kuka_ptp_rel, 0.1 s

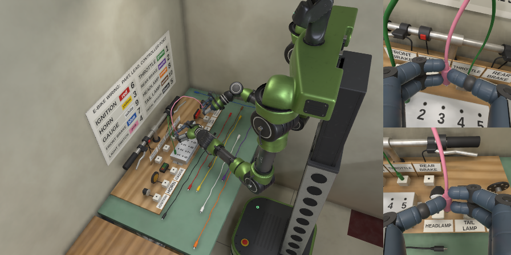R joints 10 -12 115 51 -69 51, 556 -207 161, 81 -1 -59, 3 -100 6, 3, tips 0 -10 127, 12 10 131, -12 11 132. L joints -27 -1 90 37 -14 67, 625 -2 135, 93 8 -35, 11 -99 5, 3, tips 0 9 127, 12 -11 130, -12 -12 132. Torso joints 704. Base. Camera -38 996 1390, 34 -61 -72, -90 -43 -7

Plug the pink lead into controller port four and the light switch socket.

R: GRIP(0.0)
L: PTP_REL {A1 -0.76, A2 1.18, A3 -2.89, A4 1.94, A5 4.34, A6 -2.48}
L: GRIP(0.0)
